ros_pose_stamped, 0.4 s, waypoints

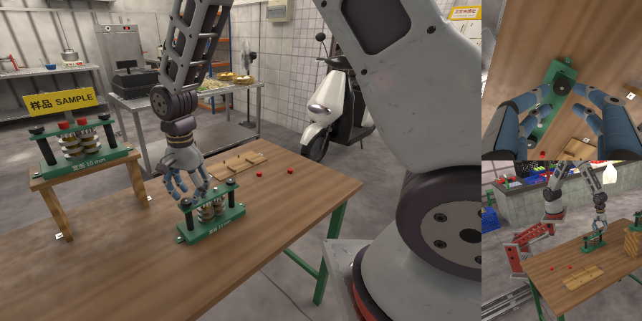R 669 -281 132, 0 -1 -100, 95 -32 0, 35, tips 18 -26 147, 18 26 147, -18 25 146, -18 -26 147. Base. Camera 501 223 516, 5 -87 -49, -100 -5 -2
pose: {position: {x: 0.6694, y: -0.2809, z: 0.1324}, orientation: {x: 0.812, y: 0.584, z: -0.003, w: 0.002}}
gripper: {position: 0.0351}
thumb: {thumb_x: 0.0182, thumb_y: -0.0255, thumb_z: 0.1471}
index: {index_x: 0.0184, index_y: 0.0256, index_z: 0.1467}
middle: {middle_x: -0.0184, middle_y: 0.0250, middle_z: 0.1465}
ring: {ring_x: -0.0184, ring_y: -0.0258, ring_z: 0.1469}
base: {forward: 0.0000, left: 0.0000, turn_left: 0.000}

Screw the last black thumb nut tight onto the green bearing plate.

pose: {position: {x: 0.6833, y: -0.2794, z: 0.1319}, orientation: {x: 0.487, y: 0.874, z: -0.005, w: 0.003}}
gripper: {position: 0.0348}
index: {index_x: 0.0184, index_y: 0.0254, index_z: 0.1467}
middle: {middle_x: -0.0184, middle_y: 0.0250, middle_z: 0.1462}
ring: {ring_x: -0.0184, ring_y: -0.0252, ring_z: 0.1465}
